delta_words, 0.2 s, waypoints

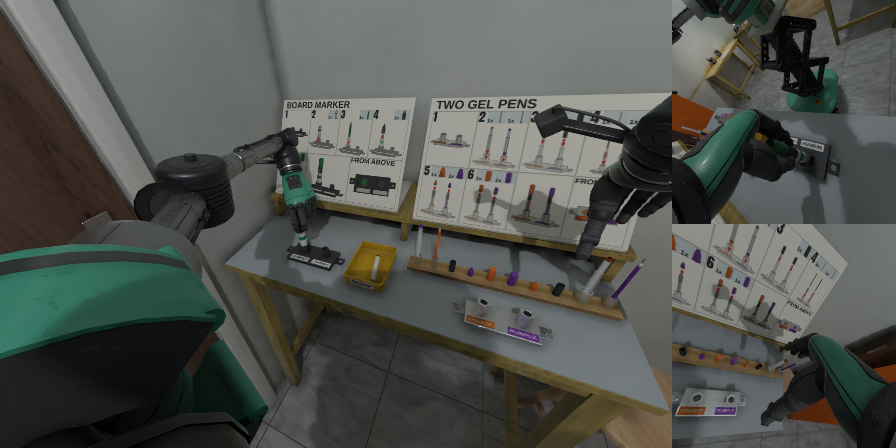R 357 268 306, 0 100 0, 71 0 70, 96, tips 15 -12 123, 21 106 124, 4 106 125, -13 107 122, -28 104 102. L -140 393 562, 1 100 0, -31 0 95, 13, tips 15 -31 124, 24 -59 126, 6 -59 125, -10 -43 56, -22 -42 51. Base. Camera 496, -6 58 81, 99 10 0

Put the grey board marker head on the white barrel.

R right 0 L down 2 ccw 4 open 2t500500500i500498500m500498500r500500500l500500500 B500500500
